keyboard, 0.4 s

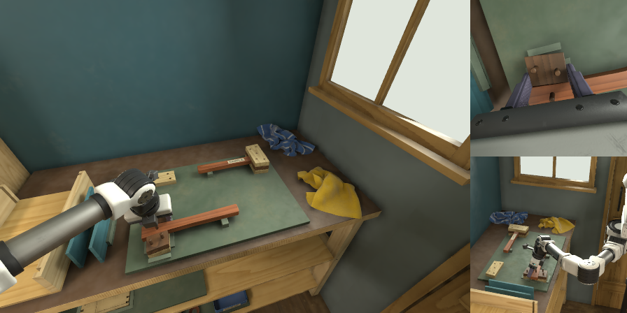R -237 537 381, -9 95 30, 96 0 28, 57. Base. Camera 593, 0 61 79, 100 0 0

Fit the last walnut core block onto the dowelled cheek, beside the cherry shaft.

> f1 z15
